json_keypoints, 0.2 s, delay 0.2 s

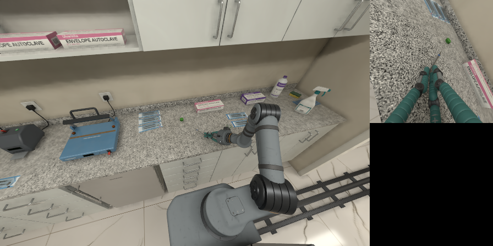R 550 -152 48, 70 43 -57, 49 29 82, 10. Camera 18 149 793, 67 -17 -72, -24 -97 0
{"arm": {"points": [466.6, -203.2, 116.4, 543.0, -156.1, 35.2, 558.0, -147.3, 60.2]}}

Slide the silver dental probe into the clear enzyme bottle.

{"arm": {"points": [468.3, -205.0, 192.2, 541.0, -154.2, 110.2, 558.2, -151.8, 131.6]}}
